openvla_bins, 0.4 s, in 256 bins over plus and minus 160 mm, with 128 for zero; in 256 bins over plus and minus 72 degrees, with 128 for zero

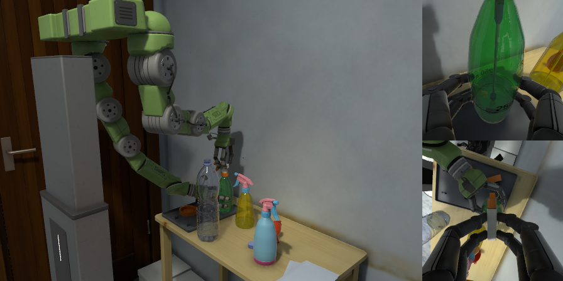R 59 113 1533, 0 97 22, 52 -19 83, 9, tips 19 -13 146, 18 12 146, -18 11 146, -18 -14 146. L 66 279 1568, 95 26 14, 9 21 -97, 66, tips 18 43 146, 18 -39 141, -18 -40 140, -18 44 146. Base. Camera 681, -1 -98 -22

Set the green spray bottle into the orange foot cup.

130 128 130 128 163 136 0 128 128 128 128 128 128 128 128 128 128 128 128 128 128 128 128 128 128 105 128 128 128 128 128 128 128 128 128 128 128 128 128 128 128
